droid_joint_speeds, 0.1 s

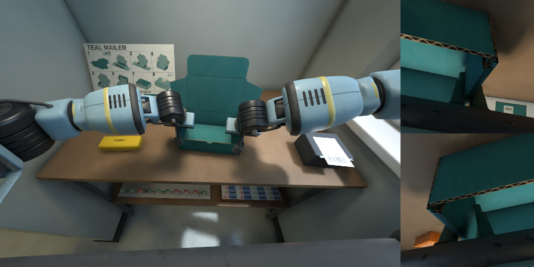R joints 137 32 -122 111 -118 65 -81, 569 -169 40, 49 -9 -87, 18 98 0, 27. L joints 118 22 -97 94 -122 71 -110, 614 53 44, 49 -7 -87, 16 99 1, 8. Torso joints 356. Base. Head -2 49. Camera 209 -3 454, 66 -3 -75, -4 -100 0

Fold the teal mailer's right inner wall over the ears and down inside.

[0.04, 0.04, 0.00, 0.06, -0.01, 0.02, -0.01, 0.80, 0.00, 0.01, 0.00, 0.02, 0.00, 0.00, 0.01, 0.96, 0.000, 0.000, 0.000, 0.00, 0.00, 0.00]
